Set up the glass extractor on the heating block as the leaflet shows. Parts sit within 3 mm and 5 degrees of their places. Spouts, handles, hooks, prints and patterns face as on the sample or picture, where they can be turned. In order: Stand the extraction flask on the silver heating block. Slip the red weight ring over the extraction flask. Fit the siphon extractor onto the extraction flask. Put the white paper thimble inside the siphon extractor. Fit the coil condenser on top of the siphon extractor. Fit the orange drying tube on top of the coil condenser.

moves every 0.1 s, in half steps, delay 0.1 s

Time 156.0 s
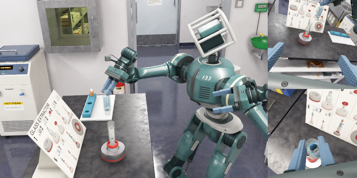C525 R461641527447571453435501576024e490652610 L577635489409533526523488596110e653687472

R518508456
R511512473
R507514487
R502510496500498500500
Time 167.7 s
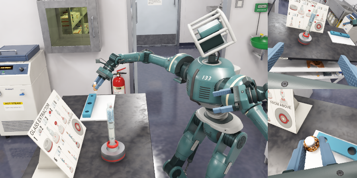C525 R434673615440569459443499582026e515653692 L577635489409533526523488596110e653687472

R529462405
R529460407
R531462406
R531462404
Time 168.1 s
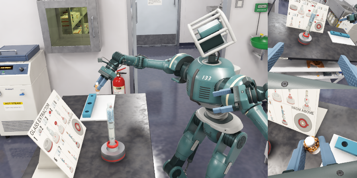C525 R441664594440569459443500582026e503658678 L577635489409533526523488596110e653687472

R531462404
R531460406
R529460407
R529462407
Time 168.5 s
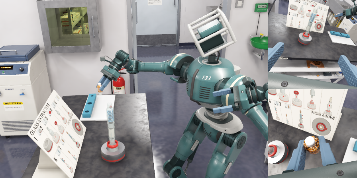C525 R447656573441569458443500582026e492658658 L577635489409533526523488596110e653687472

R531462406
R531460406
R531460406
R529462407
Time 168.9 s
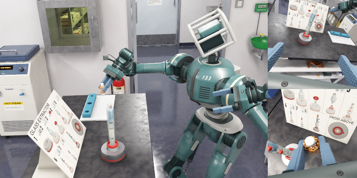C525 R454648552441569458443500582026e487652636 L577635489409533526523488596110e653687472

R529464409
R528466415
R524470423
R521478434
